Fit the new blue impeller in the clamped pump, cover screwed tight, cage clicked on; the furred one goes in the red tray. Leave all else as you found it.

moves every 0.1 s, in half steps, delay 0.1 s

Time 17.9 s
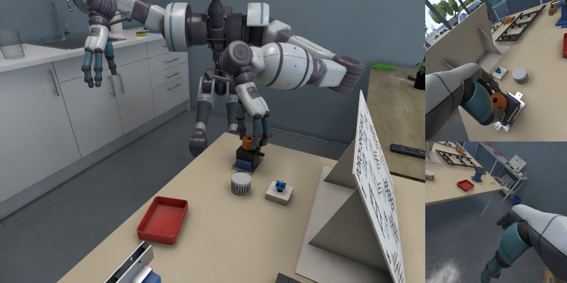C530 R403569482500600500489500401119t521486652i530630654m506630655e345490605 L527603427499600500444500583039t523472653i534413655m509413654e619569489

Lt499505500i500494500m500494500
Li500496500m500496500
Lt499502500i499499500
L500502500500532500500e531484515
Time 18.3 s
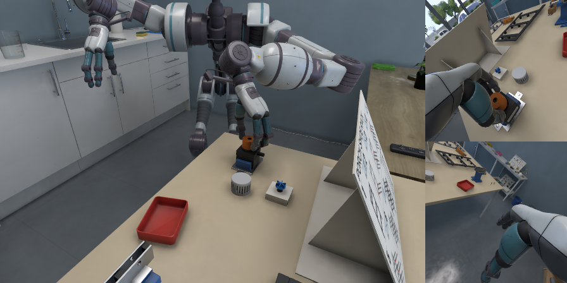C530 R403569482500600500489500401119t521486652i530630654m506630655e345490605 L527603427500600500444500583048t522477653i534407655m509408654e619568488

L500502500500578500500
L504498500500606500500
L504498500501612502500e590482566
L502498499499604503500e578470558
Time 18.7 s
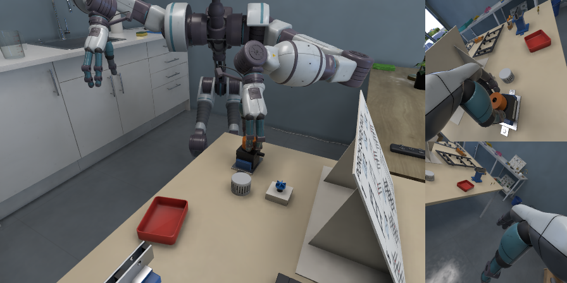C530 R403569483501600500489500401119t521486652i530630654m506630655e345491605 L527603427502600501506499600048t522476653i533408655m509408654e634564498

L501498497500594504500
L500500500500588504500e539484533
L500500500500584504500
L501498497502580504500
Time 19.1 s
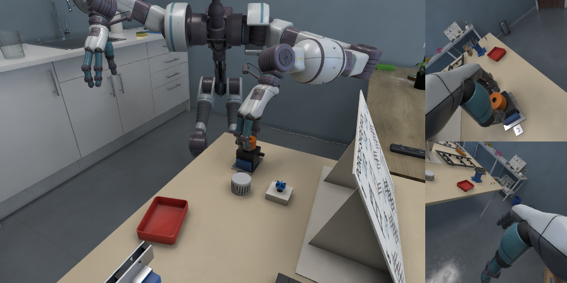C530 R403569482501600500489500401119t521486652i530630654m506630655e345491605 L527603428502600500565499576048t522476653i533408655m509408654e642560505

L501498497502578504500
L501500497502580504500
L499502498501580502500e472508475
L497500499503582501500e463498466
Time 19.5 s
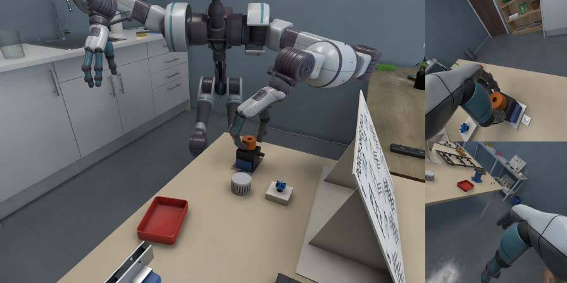C530 R403569482500600500489500401119t521486652i530630654m506630655e345491605 L527603427500600499596500529048t522476653i533408655m509408654e640562503

L498500501502588499500
L497500499502596499500e434506448
L497500499502604499500
L497498499502612499500t500499500i500501500m500501500e400496432
